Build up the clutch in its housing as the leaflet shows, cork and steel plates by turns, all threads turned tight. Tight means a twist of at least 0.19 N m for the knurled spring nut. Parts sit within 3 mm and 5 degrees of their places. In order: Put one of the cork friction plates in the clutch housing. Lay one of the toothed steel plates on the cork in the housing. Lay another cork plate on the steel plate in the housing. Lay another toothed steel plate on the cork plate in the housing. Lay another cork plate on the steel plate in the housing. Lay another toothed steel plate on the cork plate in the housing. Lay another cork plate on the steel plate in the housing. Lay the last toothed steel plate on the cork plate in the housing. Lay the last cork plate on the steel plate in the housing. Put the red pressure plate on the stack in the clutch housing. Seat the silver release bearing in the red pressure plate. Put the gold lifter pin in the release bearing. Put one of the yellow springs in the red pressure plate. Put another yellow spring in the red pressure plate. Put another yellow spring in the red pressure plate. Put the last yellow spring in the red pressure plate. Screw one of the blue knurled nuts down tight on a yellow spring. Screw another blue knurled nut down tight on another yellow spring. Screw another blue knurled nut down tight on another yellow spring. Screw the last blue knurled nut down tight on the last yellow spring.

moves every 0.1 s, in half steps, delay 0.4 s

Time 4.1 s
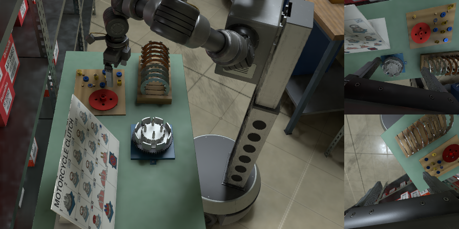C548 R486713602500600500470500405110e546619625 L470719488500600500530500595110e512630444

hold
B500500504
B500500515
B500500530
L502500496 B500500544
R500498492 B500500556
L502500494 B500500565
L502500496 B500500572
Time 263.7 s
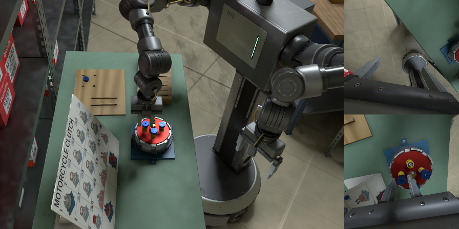C548 R497762469500600500599500517031e484669524 L578720402500600500438500579110e637630411

R500500500500376500500
R498500500500378500500e512482496
R500500502500376500500e502494500
R500500502500376500500e500498500
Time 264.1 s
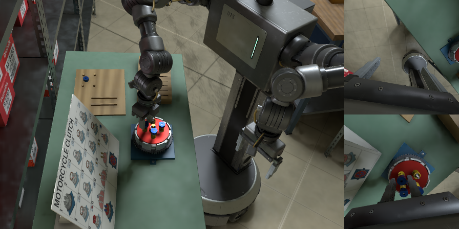C548 R497762469500600500549500587031e487663523 L578720402500600500438500579110e637630411

R500500500500376500500e500500500
R500498500500376500500e500500500
R500498500500376500500
R500500500500376500500e500500500
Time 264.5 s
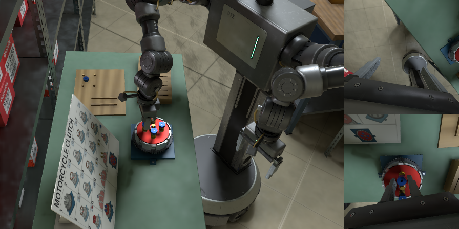C548 R497762469500600500464500593031e490659522 L578719402500600500438500579110e637630411

R500500502500378500500e496504502
R500500500500376500500e498502502
R498500500500376500500e500500500
R500500500500376500500e498502500
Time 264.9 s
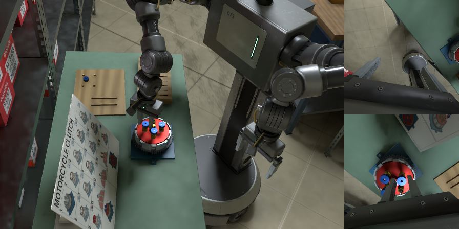C548 R497762469500600500402500521031e490659522 L578720402500600500438500579110e637630411

R500498500500376500500e498502500
R500500502500376500500e500500500
R500500502500376500500e500500500
R500500500500378500500
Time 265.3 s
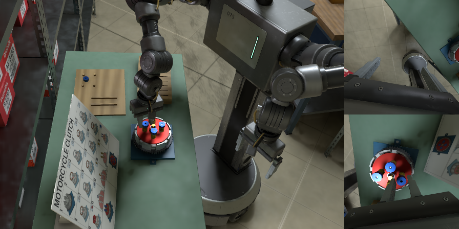C548 R497762469500600500416500446031e490659522 L578719402500600500438500579110e637630411

R500500500500384500500
R500498500500424500500
R502498500500470500500
hold
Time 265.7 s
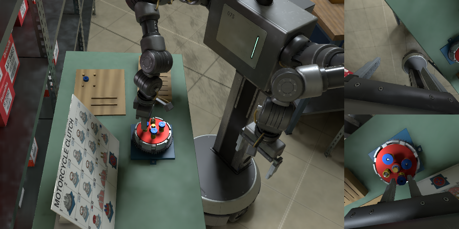C548 R497762469500600500488500401031e490659522 L578719402500600500438500579110e637630411

hold
hold
R500500500500550500480
R500500500500598500500
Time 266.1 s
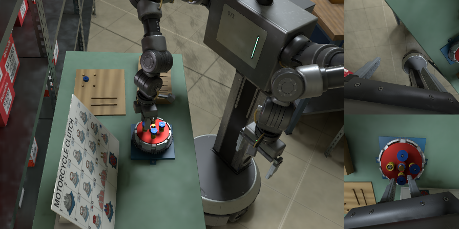C548 R497762469500600500532500405031e492656522 L578720402500600500438500579110e637630411

R500500502500620500500
R500500500500622500500
R500500500500624500500
R500500500500624500500
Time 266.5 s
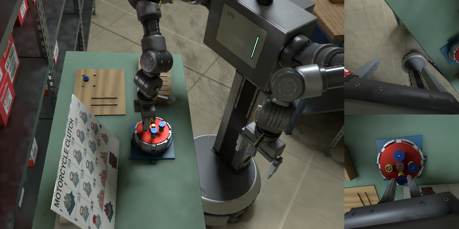C548 R497762469500600500510500400025e492657522 L578719402500600500438500579110e637630411

R498500500500624500500
R498500500498624500500
R498500500498624500500
R498500500498622500500e490524504
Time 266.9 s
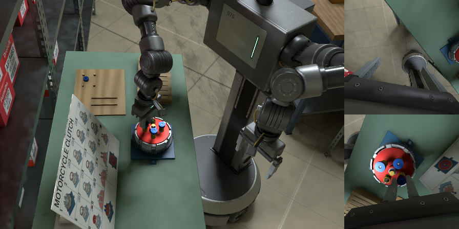C548 R497762469500600500422500437024e487665523 L578719402500600500438500579110e637630411

R498500500500622500500e496510502
R498500500500622500500e500500500
R498500500500624500500e500500500
R498500500500624500500e500494502
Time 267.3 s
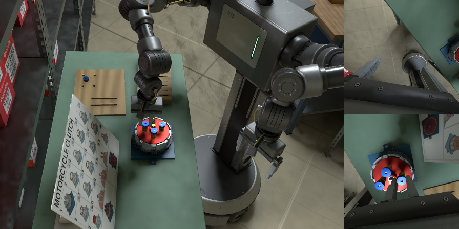C548 R497762469500600500400500509024e484670524 L578719402500600500438500579110e637630411

R498500500500624500500
R498500500500624500500e500500500
R498500500500624500500e502494500
R498500500500624502500e502492500
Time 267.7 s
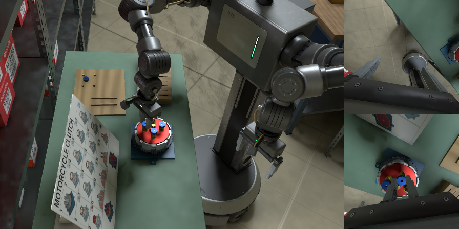C548 R497762469500600500443500582024e483671525 L578719402500600500438500579110e637630411

R498500500500622502500e502498498
R498500500500624500500e500500500
R498500500500622500500e500500500
R498500500500624500500e498502502
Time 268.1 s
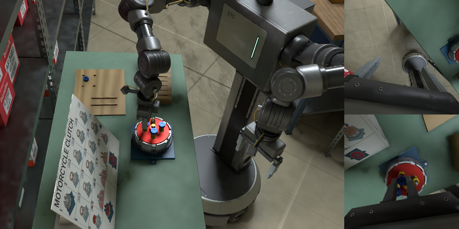C548 R497762469500600500528500596024e483671525 L578720402500600500438500579110e637630411

R498500502500624500500e500498500
R498500502500624500500
R498498500500622500500e500500500
R498498500500614500500
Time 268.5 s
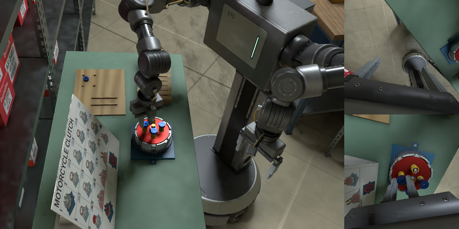C548 R497762469500600500592500540024e483671525 L578719402500600500438500579110e637630411

R498498500500574500500
R498498500500530500500
hold
hold
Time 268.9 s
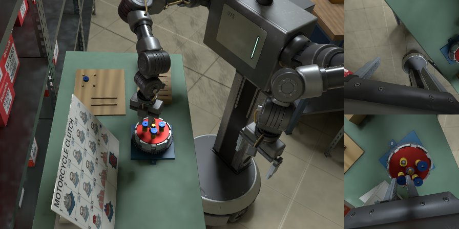C548 R497762469500600500589500455024e483672525 L578720402500600500438500579110e637630411

R498498500500450500510e506480498
R498498500500402500507
R498500500500378500500
R500500500500374500500e514466496
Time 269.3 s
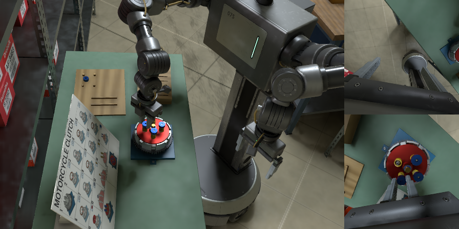C548 R497762469500600500576500436024e483674525 L578719402500600500438500579110e637630411

R502500502500374500500
R500498502500376500500
R502500500500376500500
R502500500500376500500e520466494
